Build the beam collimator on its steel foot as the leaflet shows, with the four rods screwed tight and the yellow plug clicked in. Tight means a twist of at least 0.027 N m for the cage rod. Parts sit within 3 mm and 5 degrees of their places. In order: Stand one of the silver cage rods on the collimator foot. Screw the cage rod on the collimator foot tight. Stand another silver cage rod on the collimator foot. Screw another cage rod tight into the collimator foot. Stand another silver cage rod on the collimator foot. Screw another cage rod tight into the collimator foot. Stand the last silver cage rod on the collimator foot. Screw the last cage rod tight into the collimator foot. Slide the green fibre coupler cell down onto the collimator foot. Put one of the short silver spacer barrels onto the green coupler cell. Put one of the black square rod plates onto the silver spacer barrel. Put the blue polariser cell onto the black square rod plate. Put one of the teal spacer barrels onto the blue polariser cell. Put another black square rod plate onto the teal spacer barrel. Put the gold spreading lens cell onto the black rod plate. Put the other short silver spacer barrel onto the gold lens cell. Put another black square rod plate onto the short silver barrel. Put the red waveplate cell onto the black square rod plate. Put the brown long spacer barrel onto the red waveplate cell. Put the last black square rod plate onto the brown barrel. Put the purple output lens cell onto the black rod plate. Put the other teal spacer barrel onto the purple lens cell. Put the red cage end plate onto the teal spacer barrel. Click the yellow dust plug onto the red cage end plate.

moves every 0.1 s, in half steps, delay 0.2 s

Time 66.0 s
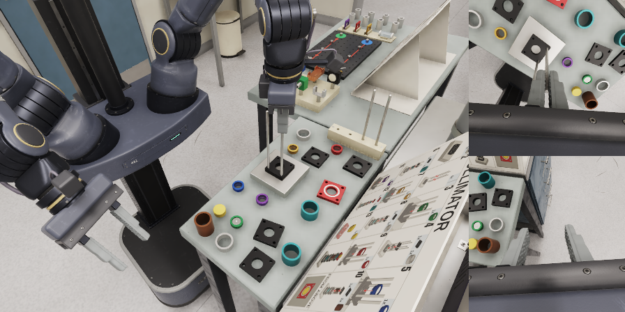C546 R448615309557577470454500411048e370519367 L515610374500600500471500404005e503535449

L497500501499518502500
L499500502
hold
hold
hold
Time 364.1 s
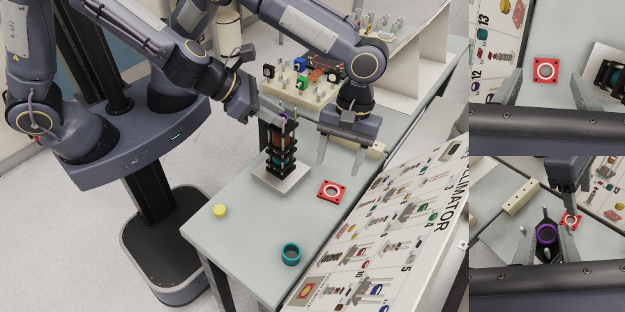C546 R516609381577564501502500400029e411522398 L543631362486597478415500552064e490544413

hold
hold
R496502500
R496504500
R497504501
R498506499
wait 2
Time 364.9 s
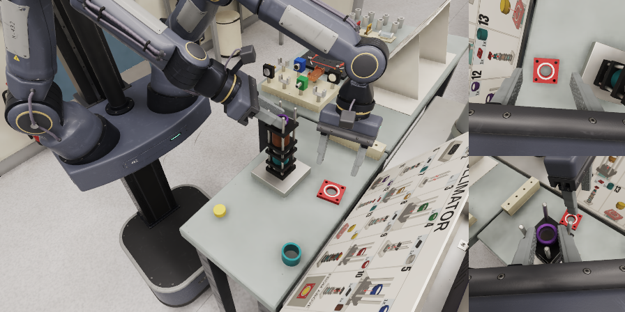C546 R516610381577564501502500400029e412523398 L543631362486597478415500552064e490544413

hold
R497498501500500500514
hold
hold
hold
R497498501500502500495
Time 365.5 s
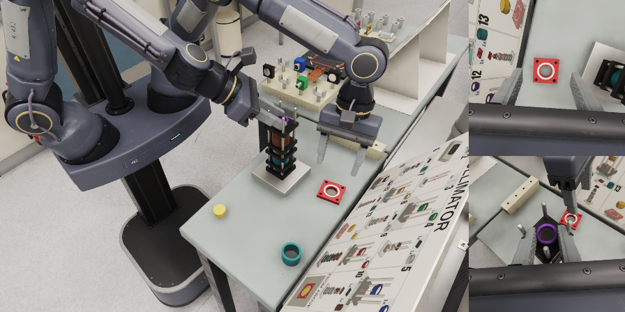C546 R516610381577564501502500400032e412523398 L543631362486597478415500552064e490544413

hold
hold
R496498498500500500504
hold
hold
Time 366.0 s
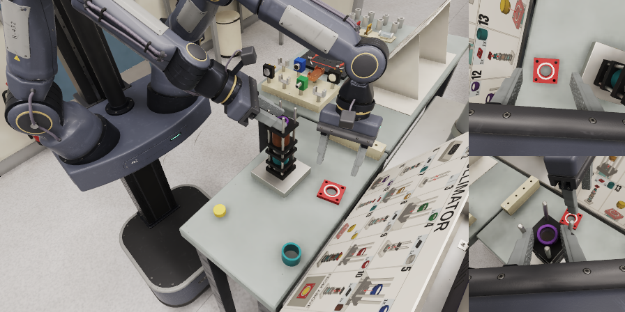C546 R516610381577564501501500400036e412523398 L543631362486597478415499552064e490544413

R497500501
hold
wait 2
R494498500
R489498500
R485498500
